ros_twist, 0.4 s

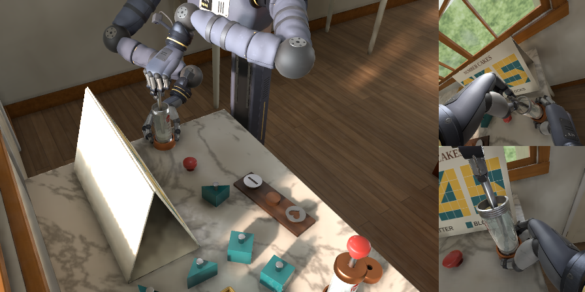R 476 94 18, 51 55 -67, 76 -64 5, 59, tips 15 10 125, 24 84 125, 7 84 125, -10 42 56, -22 42 51. L 481 98 182, 7 -1 -100, -100 0 -7, 0, tips 15 -36 124, 16 -55 126, 6 -45 63, -10 -43 56, -22 -42 51. Base. Camera 1091 816 787, -59 -48 -65, -63 77 0

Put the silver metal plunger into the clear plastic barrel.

right_twist: {linear: {x: 0.000, y: 0.000, z: 0.000}, angular: {x: 0.00, y: 0.00, z: 0.00}}
right_gripper: {position: 0.044}
right_thumb: {thumb_x: 0.000, thumb_y: 0.000, thumb_z: 0.000}
right_index: {index_x: 0.000, index_y: 0.000, index_z: 0.000}
right_middle: {middle_x: 0.000, middle_y: 0.000, middle_z: 0.000}
right_ring: {ring_x: 0.000, ring_y: 0.000, ring_z: 0.000}
right_little: {little_x: 0.000, little_y: 0.000, little_z: 0.000}
left_twist: {linear: {x: 0.000, y: 0.000, z: -0.008}, angular: {x: 0.00, y: 0.00, z: 0.00}}
left_gripper: {position: 0.000}
left_thumb: {thumb_x: 0.000, thumb_y: 0.000, thumb_z: 0.000}
left_index: {index_x: 0.000, index_y: 0.000, index_z: 0.000}
left_middle: {middle_x: 0.000, middle_y: 0.000, middle_z: 0.000}
left_ring: {ring_x: 0.000, ring_y: 0.000, ring_z: 0.000}
left_little: {little_x: 0.000, little_y: 0.000, little_z: 0.000}
cmd_vel: {linear: {x: 0.000, y: 0.000}, angular: {z: 0.000}}
